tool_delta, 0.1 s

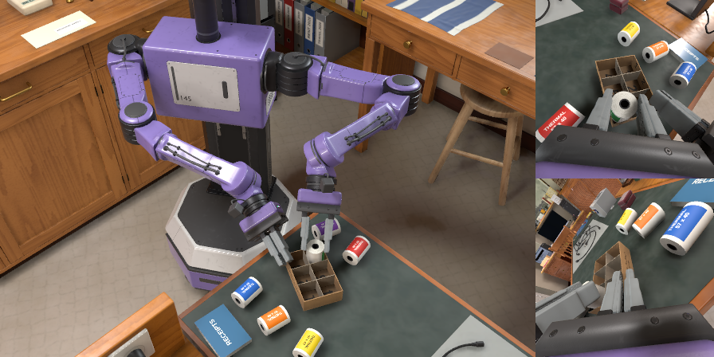R 3 1046 767, 46 37 -81, -82 53 -23, 7. L 72 1021 782, -12 64 -76, -99 0 15, 39. Camera 1087, -2 72 70, 100 3 0

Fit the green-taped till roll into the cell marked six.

R498501501500500500501 L495500504500500500492
